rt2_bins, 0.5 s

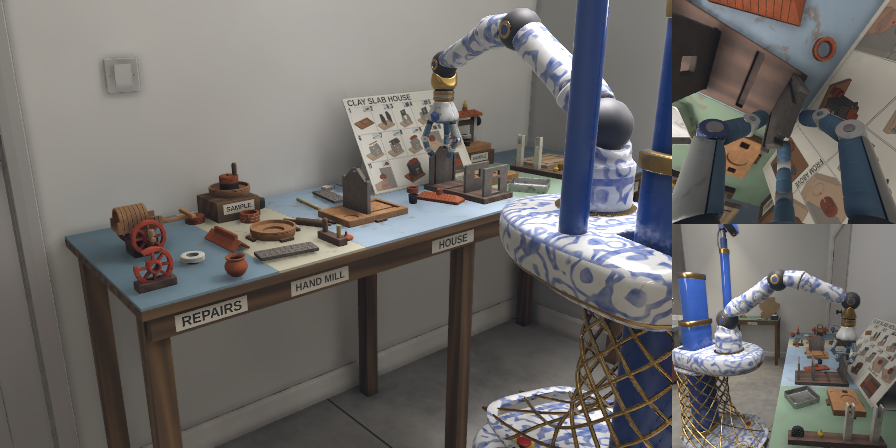R 649 52 106, 0 0 -100, 95 30 0, 40, tips 0 -28 147, 24 14 147, -24 14 147. Base. Camera -962 900 442, 91 -29 -29, -31 -95 -3

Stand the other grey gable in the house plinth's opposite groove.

0 128 128 122 128 128 128 183 128 128 128 128 128 128 128 128 128 128 128 128
